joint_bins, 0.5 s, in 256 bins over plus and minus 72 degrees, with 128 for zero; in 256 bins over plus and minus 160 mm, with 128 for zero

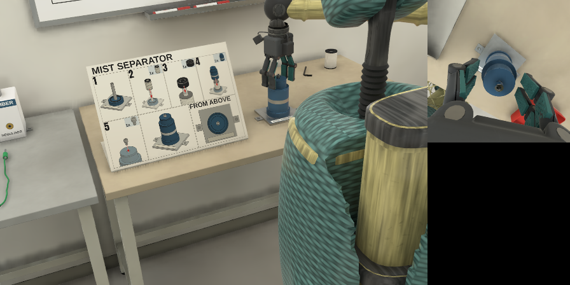R joints 114 43 81 109 109 92 -136, 676 -136 126, 0 0 -100, 36 -93 0, 78. Torso joints 420. Base. Camera -585 515 700, 83 -27 -49, -35 -94 -6

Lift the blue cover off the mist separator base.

128 128 128 128 127 128 128 86 128 128 128 128
